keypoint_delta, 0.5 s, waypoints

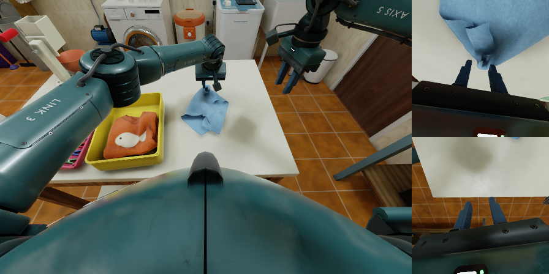R 237 293 400, -1 100 0, -25 0 97, 36. L 16 415 566, -1 91 41, -100 0 -2, 36. Base. Head 0 55. Camera 1355, 0 82 57, 100 0 0

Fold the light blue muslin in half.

R407553471485501499516500502 L428392484507521424492510477 B500500500 E500500
